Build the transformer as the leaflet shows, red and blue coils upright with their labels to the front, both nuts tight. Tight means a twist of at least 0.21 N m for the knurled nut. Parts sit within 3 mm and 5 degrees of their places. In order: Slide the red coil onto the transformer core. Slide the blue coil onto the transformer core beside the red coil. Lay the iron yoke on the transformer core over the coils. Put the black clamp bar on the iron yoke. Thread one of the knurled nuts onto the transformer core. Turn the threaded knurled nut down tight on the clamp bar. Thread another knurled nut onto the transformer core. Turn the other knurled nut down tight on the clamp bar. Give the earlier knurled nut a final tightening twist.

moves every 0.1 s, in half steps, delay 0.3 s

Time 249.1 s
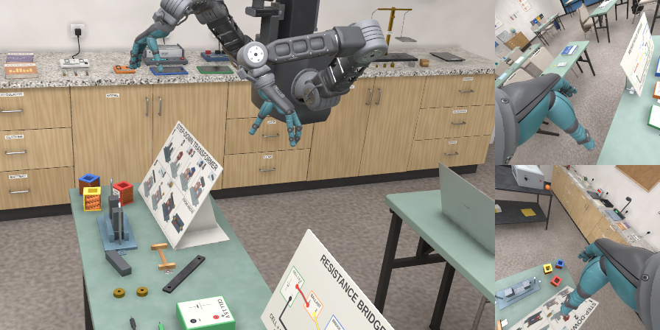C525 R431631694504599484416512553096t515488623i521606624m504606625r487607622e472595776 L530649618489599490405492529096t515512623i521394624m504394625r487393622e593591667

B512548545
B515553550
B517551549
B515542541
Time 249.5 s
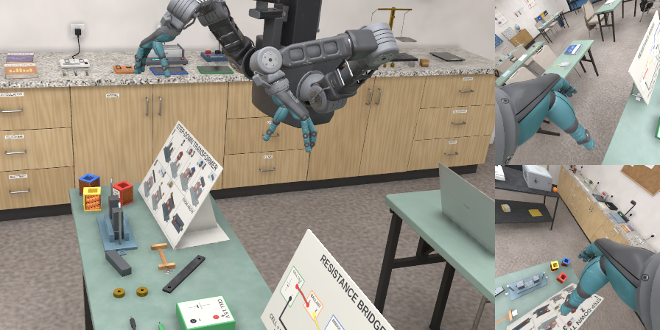C525 R438631681505599484413512549096t515488623i521606624m504606625r487607622e475595764 L542650611489599490403492523096t515512623i521394624m504394625r487393622e602591662

B511528528
B505512512
hold
hold
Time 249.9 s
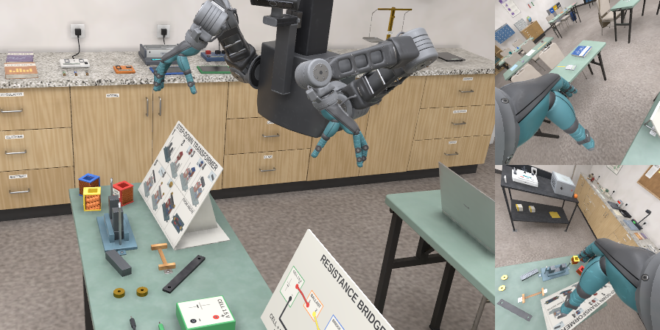C525 R459631644507599485408512536096t515488623i521606624m504606625r487607622e485595733 L572649590491599488401492510096t515512623i521394624m504394625r487393622e624591650

hold
hold
hold
hold
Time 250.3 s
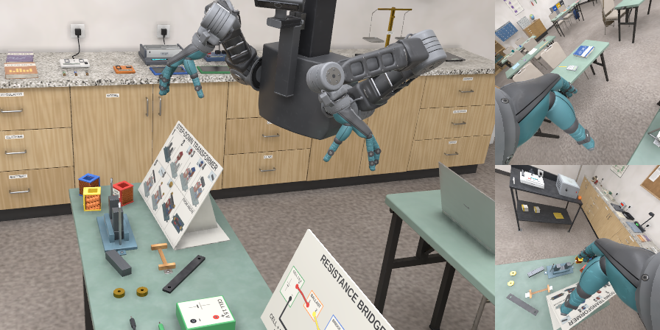C525 R462631640507599485407512534096t515488623i521606624m504606625r487607622e486595729 L576650588491599489401492508096t515512623i521394624m504394625r487393622e627591648

R487524515502492500500t500505501i500495501m500495500r500495500e465492525
R472548531502484501500e427490548
R461566546502476501500i500493501m500495500r500495500e410492564
R459574553502472501500t500505500i500495500m500495500r500495500e417494568
